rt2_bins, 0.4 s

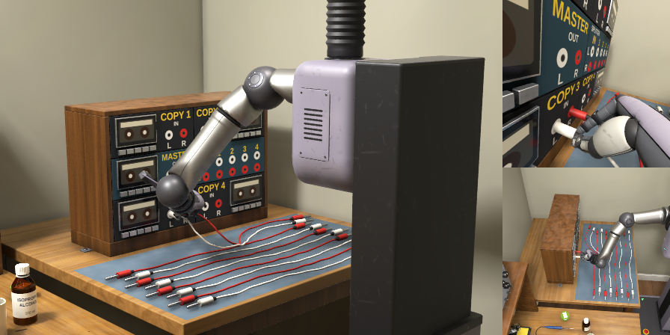R 601 -75 875, 68 -15 -72, 0 -98 21, 0, tips 11 32 105, 13 46 106, 6 37 53, -8 36 47. Base. Camera -802 1023 1334, 71 -68 -19, -69 -73 0

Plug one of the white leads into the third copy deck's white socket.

0 119 128 128 128 128 128 227 126 104 135 124 153 135 127 128 135 128 128 133 128 128 128
